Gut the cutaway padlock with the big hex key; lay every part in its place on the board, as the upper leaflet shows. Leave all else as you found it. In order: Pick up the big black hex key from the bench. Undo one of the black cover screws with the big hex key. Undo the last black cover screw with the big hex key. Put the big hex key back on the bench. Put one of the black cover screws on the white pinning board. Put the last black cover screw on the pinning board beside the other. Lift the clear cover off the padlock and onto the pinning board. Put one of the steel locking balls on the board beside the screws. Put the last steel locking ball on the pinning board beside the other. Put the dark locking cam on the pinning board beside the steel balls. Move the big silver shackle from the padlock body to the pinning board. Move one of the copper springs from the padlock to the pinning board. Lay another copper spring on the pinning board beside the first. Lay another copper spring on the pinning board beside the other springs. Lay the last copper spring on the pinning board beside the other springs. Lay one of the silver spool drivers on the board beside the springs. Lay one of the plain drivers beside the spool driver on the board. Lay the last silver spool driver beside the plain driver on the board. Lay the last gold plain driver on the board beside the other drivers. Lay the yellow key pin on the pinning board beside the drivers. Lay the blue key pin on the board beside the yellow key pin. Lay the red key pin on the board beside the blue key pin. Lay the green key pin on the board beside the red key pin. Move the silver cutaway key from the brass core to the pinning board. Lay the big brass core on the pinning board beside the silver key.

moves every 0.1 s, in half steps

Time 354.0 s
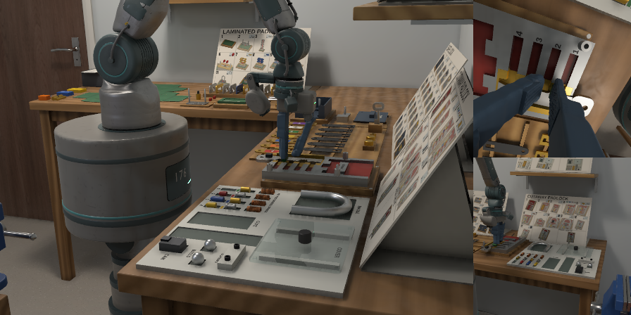C516 R526592561496600501405496532013e479448579

hold
R498502501
hold
hold
R498498501
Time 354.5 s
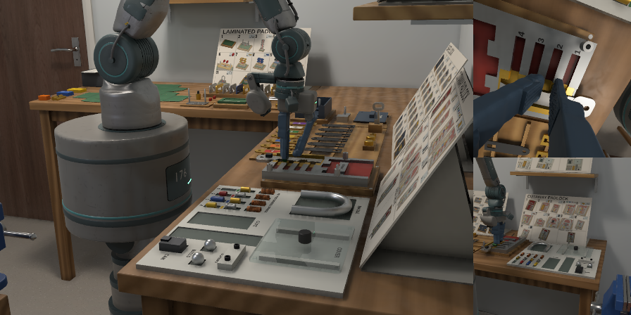C516 R526592561496600501405496532013e479448579

R496494501501502502500
R489492504505502515500
R480492505510500528500
R480502503511500532500
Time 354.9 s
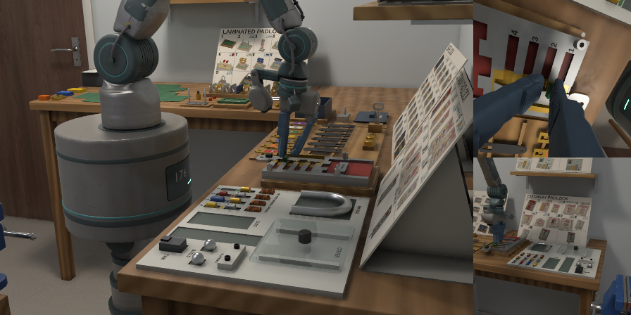C516 R524591561486599505407485533013e482450579

R482512502510500528500
R490516501506500517500
R496514501503500508500
R496508501
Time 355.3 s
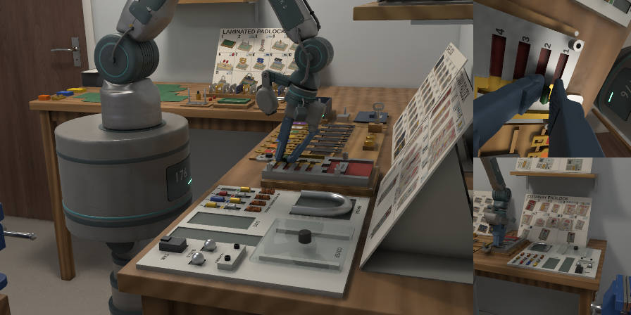C516 R522595561472595510410470532013e489455576

hold
hold
hold
R503504501
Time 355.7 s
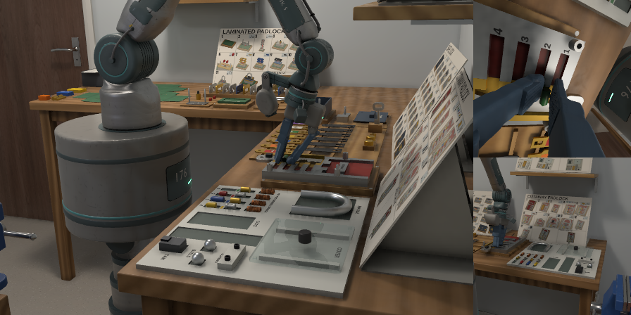C516 R522595561472595510410470532013e489455576

R504508501
R502506499
hold
hold
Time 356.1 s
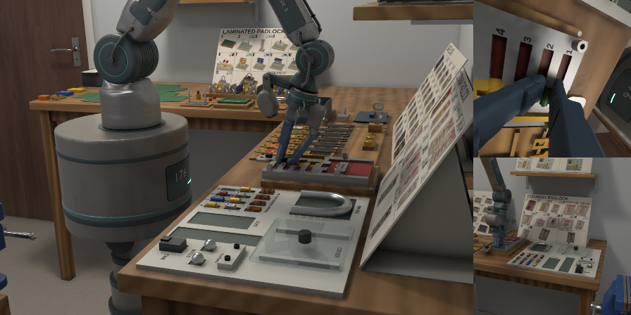C516 R523596561472595510410470532012e490456575

R498504501501500502497
hold
R498504501501500502497
R498504501500500500497
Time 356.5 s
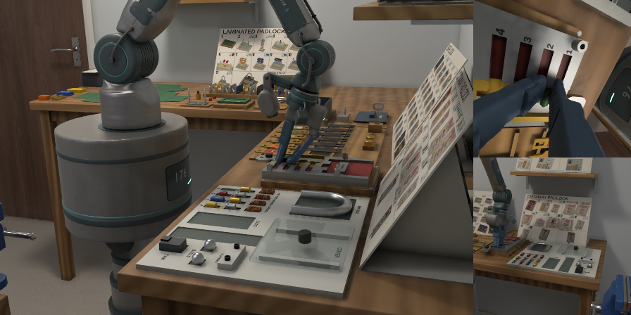C516 R523596561471595510410469532011e490456575

hold
hold
hold
hold
R498486501
